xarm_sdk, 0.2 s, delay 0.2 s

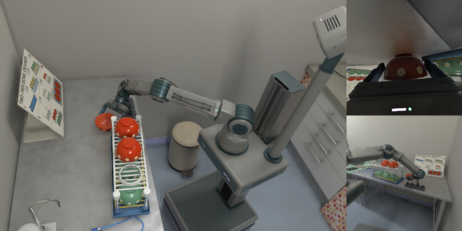R 528 -453 831, 71 46 -53, -54 84 1, 110. Base. Camera 845 584 2047, -40 -56 -72, -87 47 11
arm.set_servo_cartesian([528.3, -453.4, 831.5, 178.4, 58.0, -149.0])
arm.set_gripper_position(850)
base.move(0.0, 0.0, 0.0)

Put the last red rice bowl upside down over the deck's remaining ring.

arm.set_servo_cartesian([532.5, -450.3, 829.2, 178.5, 57.9, -148.9])
arm.set_gripper_position(541)
base.move(0.2, 0.0, 0.0)
